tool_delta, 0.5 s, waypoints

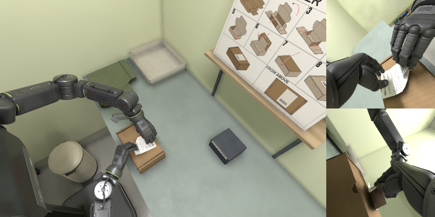R -154 740 284, 51 59 62, -2 -72 69, 0, tips 12 39 103, 18 39 105, 3 40 105, -11 42 101, -24 40 92. L -94 733 317, 2 100 -2, -65 2 76, 17, tips 13 -25 104, 18 -54 105, 3 -54 105, -11 -55 103, -23 -56 92. Base. Camera 1650, -2 84 55, 100 2 0

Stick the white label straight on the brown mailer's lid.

R499499499500503490500t511515492i498488495m502488492r500500500l500500500 L500501500500500500499t500499500i500500500m500500500r500500500l500500500 B500500500
